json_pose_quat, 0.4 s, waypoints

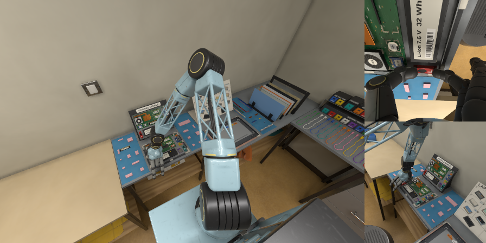R 530 148 17, -2 26 -96, -100 -5 0, 32, tips 0 -29 158, 30 110 168, 0 26 160, -30 111 168. Base. Camera 12 168 935, 62 -30 -72, -44 -90 0
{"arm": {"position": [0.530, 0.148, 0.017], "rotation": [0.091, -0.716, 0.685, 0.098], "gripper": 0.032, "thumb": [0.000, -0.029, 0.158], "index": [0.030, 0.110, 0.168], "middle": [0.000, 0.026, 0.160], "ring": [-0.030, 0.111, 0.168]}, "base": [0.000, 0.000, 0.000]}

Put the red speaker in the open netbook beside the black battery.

{"arm": {"position": [0.531, 0.148, 0.015], "rotation": [0.091, -0.716, 0.685, 0.097], "gripper": 0.036, "thumb": [0.000, -0.031, 0.158], "index": [0.030, 0.111, 0.167], "middle": [0.000, 0.028, 0.160], "ring": [-0.030, 0.111, 0.167]}}
